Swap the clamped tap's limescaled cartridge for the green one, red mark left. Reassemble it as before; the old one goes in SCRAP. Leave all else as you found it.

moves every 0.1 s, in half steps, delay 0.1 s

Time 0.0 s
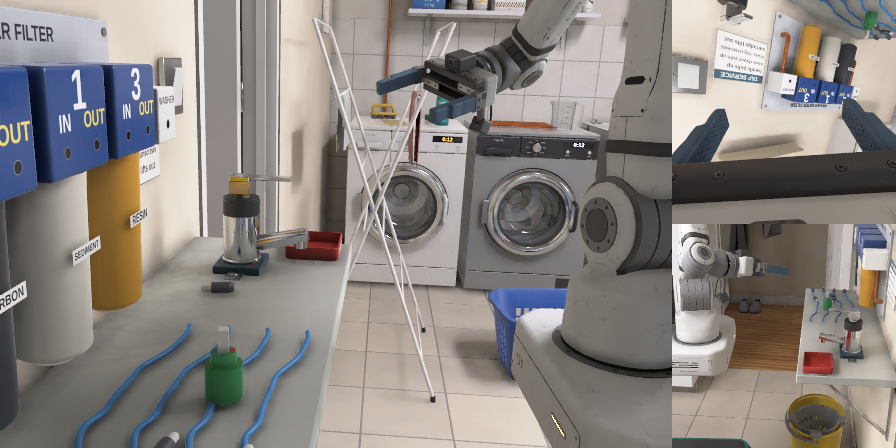C514 R527512481418527449557526422110e593442438

hold
R500504500
R500514500e500516500
R500530500e501532498
R500542500e500542500
R500552500e497542508
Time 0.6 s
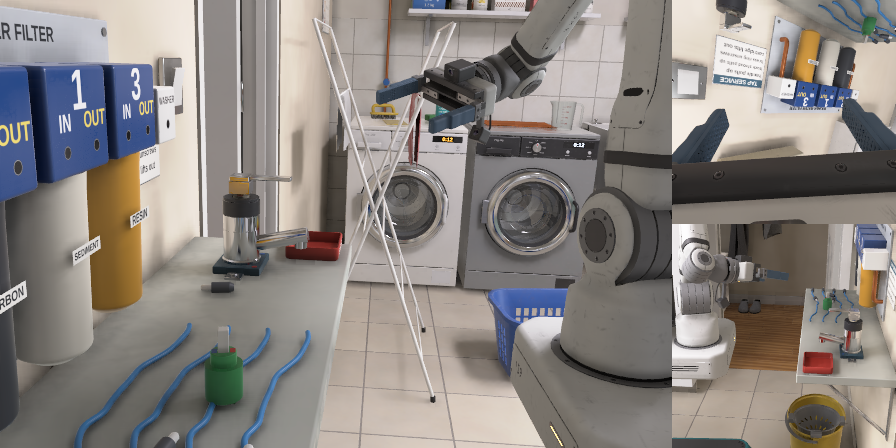C514 R527517481418527449557526422110e593445438

R500550500e498542506
R500544500e499542502
R500540500e501542498
R500540500e501542498
R500540500e500542500
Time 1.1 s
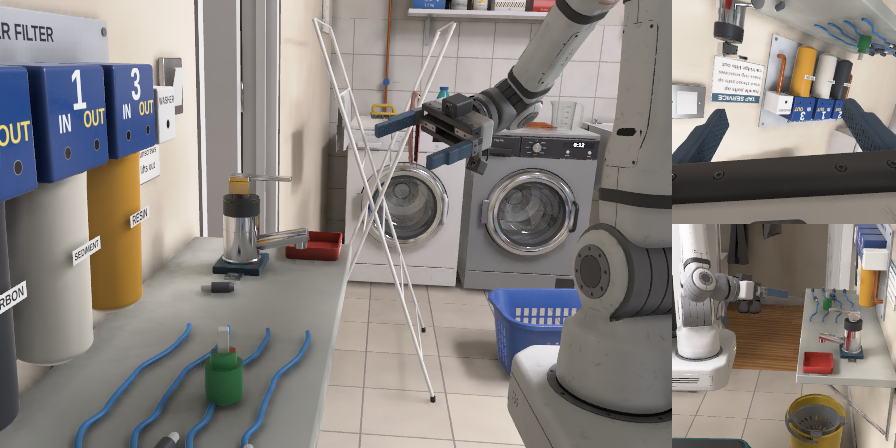C514 R527530481418526449557526422110e593456439

R500540500e500542500
R500542500e500542500
R500540500e501542498
R500534500e502542494
R500522500e503534491
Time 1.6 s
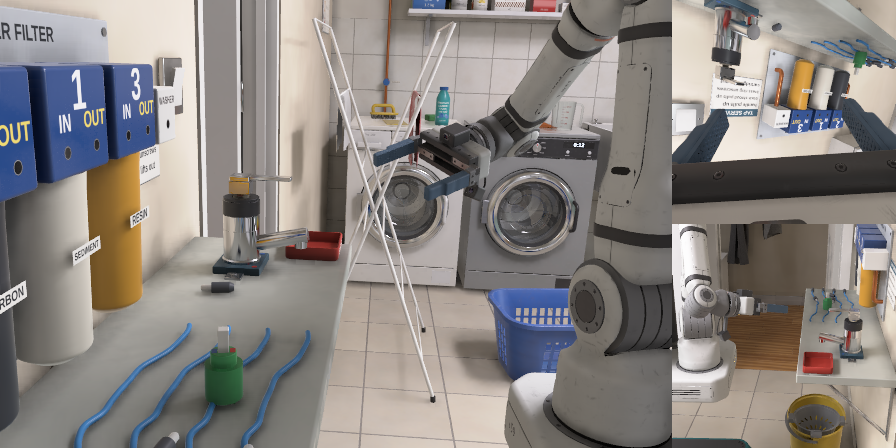C514 R527540481418526449557526422110e593467439

hold
hold
hold
hold
hold
R494498498507494498460
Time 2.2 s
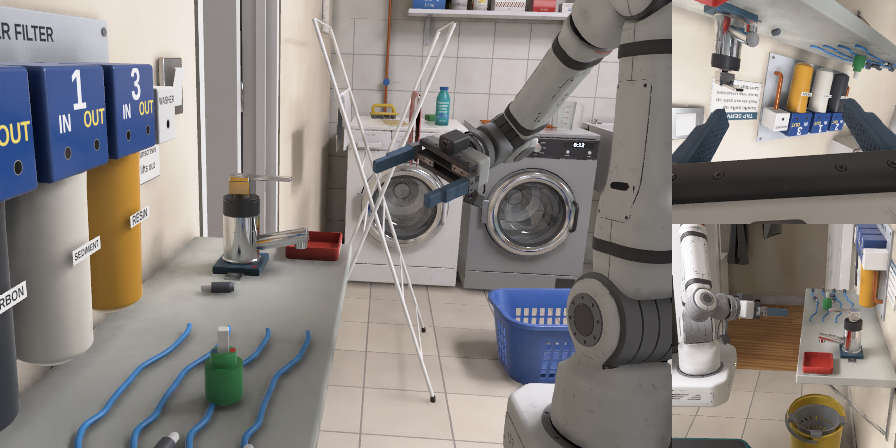C514 R527542481418527449557526422110e594472437

R487496494516486495460
R478494491532474494460
R472492489542464493460
R468490487549458493460
R466490487551456493464
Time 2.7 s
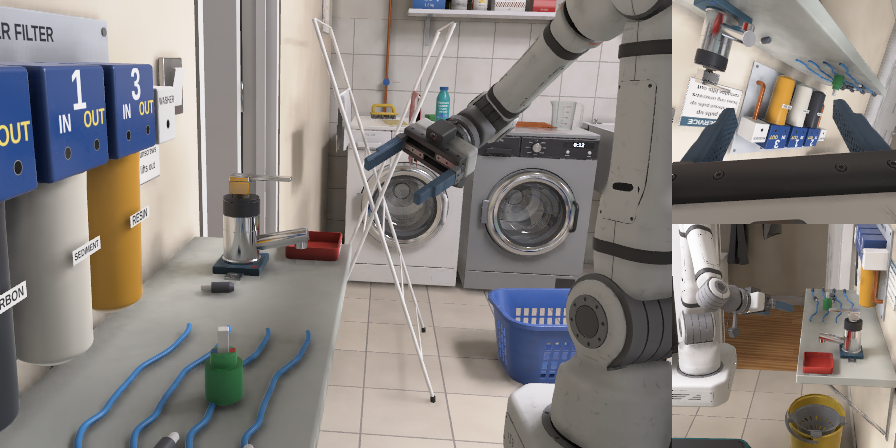C514 R523541479429541442571538440088e593471436

R466490489550456495500
R467490491551456498500
R468488494551456500500
R466488493550456502500
R466488495549456504500
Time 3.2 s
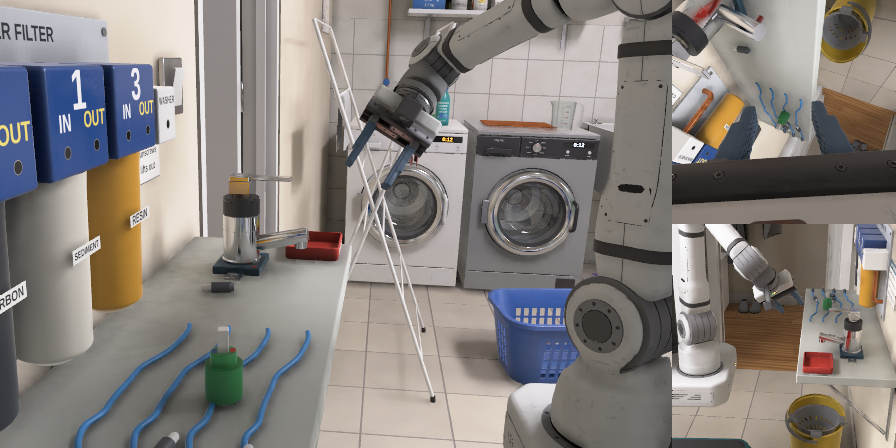C514 R514538477456571445586550495052e593471436

R466486495549456506500
R465486497551456506500
R463486498550454508500
R463484498547454509500
R463484498547454511500
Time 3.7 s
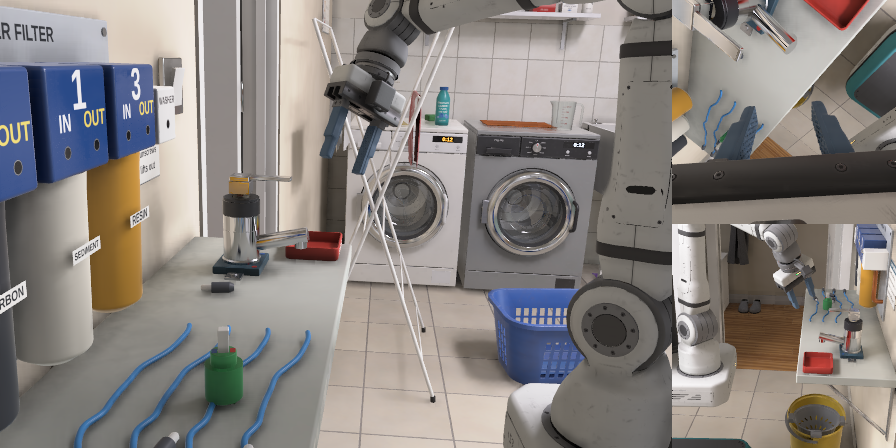C514 R504535476471590468574543553052e593471435

R461484498547454511500
R459484497549454512500
R459484497546456513500
R463482498544458514500
R471484499534468511500
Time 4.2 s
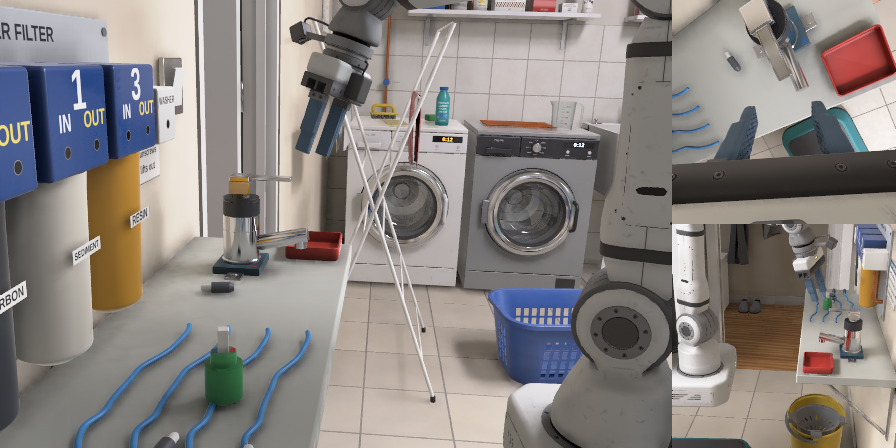C514 R493530475469595497538516591052e594471433

R482490498521478507500
R490496499509490503500
hold
R500500500
R502500501500500500500
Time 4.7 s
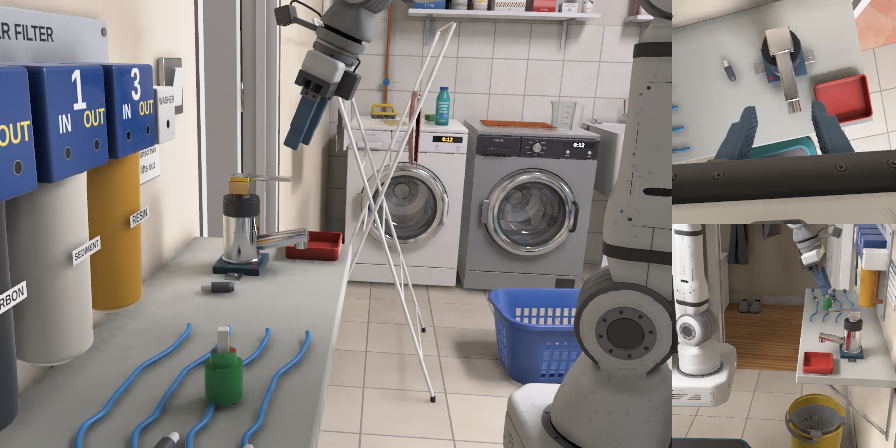C514 R488528475463593508521500598052e596471432

R499502502
R491506501500498500500
R480510504499496502500
R460520508501492504500
R443528513501488504500
R432538514501486504500
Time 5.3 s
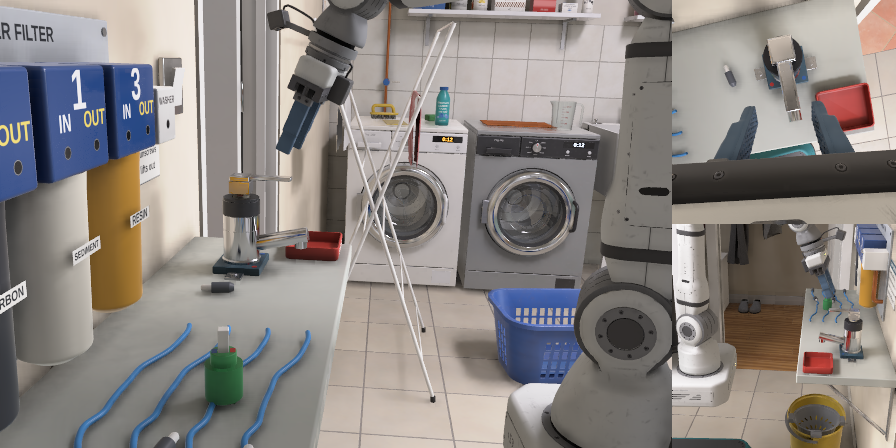C514 R484530476461592507518500598052e592471434

R432542514501486504500
R444544509501488504500
R458544505
R476536503
R487526502
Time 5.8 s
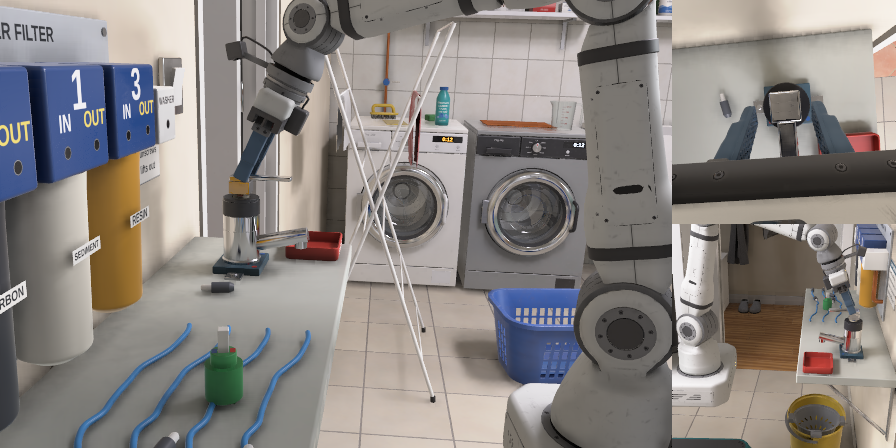C514 R469542478458591503507500600052e578473440

R493512502
hold
hold
R503500499500500500460
R502500501500500500460
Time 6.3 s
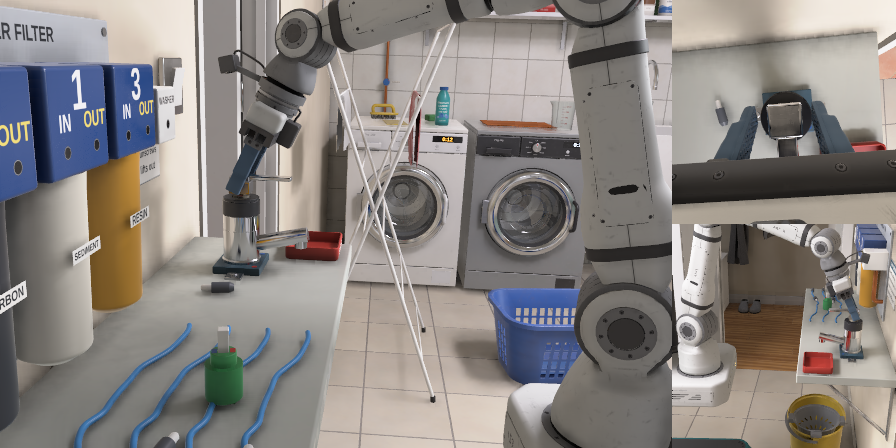C514 R467545479458591503507500600052e576473441

R500500500500500500460
R500500500500500500460
R500500500500500500465
hold
hold
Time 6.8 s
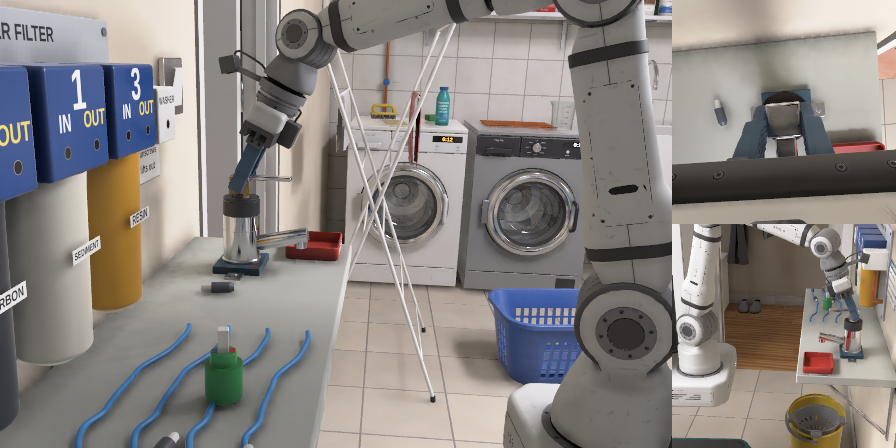C514 R467545479458591503507500600029e576474441

hold
R501486498
R501470498
R501446496
R500444494
R497462482500498500500
R498484468
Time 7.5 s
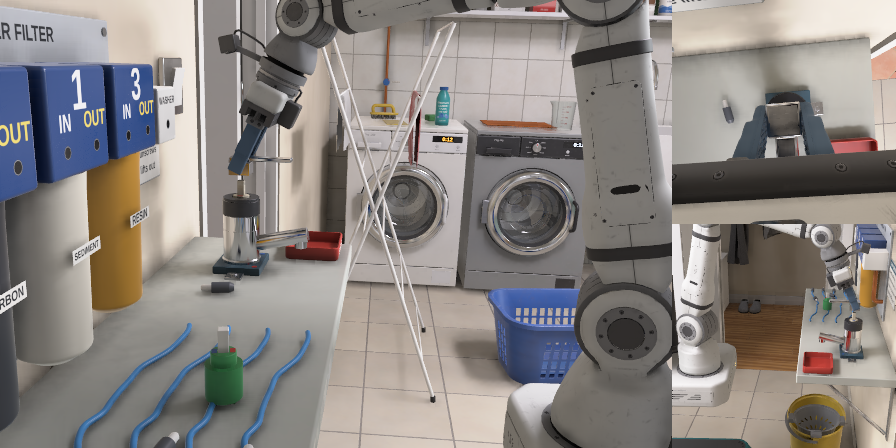C514 R467537478458591503507500600029e577473440

R495518444500498500500
R495542425
R493558413500498500500
R493560411500496500500
R494560410
